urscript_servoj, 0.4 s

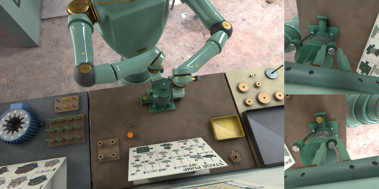R joints 98 18 -102 114 117 -94 43, 358 -25 216, 0 0 -100, -99 16 0, 29. L joints 86 17 -86 88 117 -111 -6, 476 43 214, 0 0 -100, 92 -39 0, 29. Torso joints 389. Base. Camera 727 -230 1078, -34 13 -93, 40 92 -2
servoj([1.7182, 0.3080, -1.7854, 1.9817, 2.0348, -1.6343, 0.7506]) # right
rq_move(187) # right
servoj([1.4927, 0.2930, -1.5006, 1.5338, 2.0477, -1.9424, -0.1031]) # left
rq_move(187) # left
set_torso([0.389])
set_base([0.000, 0.000, 0.0000])

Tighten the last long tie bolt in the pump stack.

servoj([1.6264, 0.3180, -1.6945, 1.9812, 2.0328, -1.7666, 0.1484]) # right
servoj([1.5940, 0.2931, -1.6377, 1.5313, 2.0789, -1.7954, 0.7189]) # left
